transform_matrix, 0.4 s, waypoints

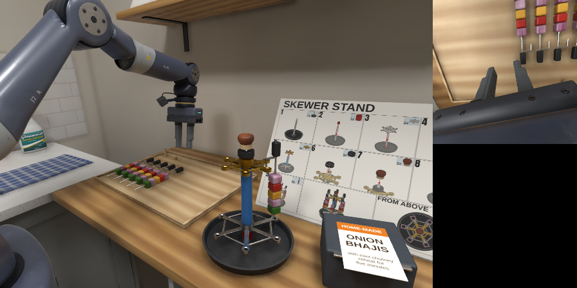R 612 79 1036, -18 -3 -98, -17 99 0, 32. Base. Camera 103 -505 1272, 72 63 -30, 64 -76 -5
matrix: -0.968 -0.172 -0.181 0.612 -0.169 0.985 -0.032 0.079 0.184 0.000 -0.983 1.036; gripper: 0.032
base: 0.000 0.000 0.000

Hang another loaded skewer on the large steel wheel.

matrix: -0.906 0.001 -0.423 0.618 0.004 1.000 -0.007 0.120 0.423 -0.008 -0.906 0.969
